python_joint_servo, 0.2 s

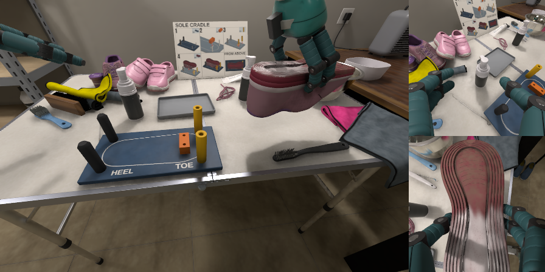R joints 94 54 -81 103 -109 102 57, 497 -236 174, 11 -45 -88, -97 -23 0, 71, tips 0 -45 145, 12 46 147, -12 41 146. L joints 31 42 3 107 -115 63 -111, 574 245 201, 64 -54 -54, -64 -77 1, 75, tips 0 47 145, 12 -45 146, -12 -45 146. Torso joints 446. Base. Head -6 41. Camera 189 -9 294, 75 -8 -66, -10 -99 0
right.servo_j([1.641, 0.945, -1.412, 1.799, -1.900, 1.773, 0.986])
right.gripper.move(0.071)
right.move_thumb(0.000, -0.045, 0.145)
right.move_index(0.012, 0.046, 0.147)
right.move_middle(-0.012, 0.041, 0.146)
left.servo_j([0.538, 0.735, 0.053, 1.872, -1.999, 1.101, -1.929])
left.gripper.move(0.075)
left.move_thumb(0.000, 0.047, 0.145)
left.move_index(0.012, -0.045, 0.146)
left.move_middle(-0.012, -0.045, 0.146)
torso.move(0.446)
base.move(0.000, 0.000, 0.000)
head.move(-0.104, 0.721)

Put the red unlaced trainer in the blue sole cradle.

right.servo_j([1.773, 0.844, -1.500, 1.759, -1.783, 1.770, 1.086])
right.gripper.move(0.056)
right.move_thumb(0.000, -0.019, 0.140)
right.move_index(0.012, 0.023, 0.144)
right.move_middle(-0.012, 0.021, 0.143)
left.servo_j([0.536, 0.734, 0.052, 1.870, -1.999, 1.100, -1.930])
left.move_index(0.012, -0.046, 0.146)
left.move_middle(-0.012, -0.046, 0.146)
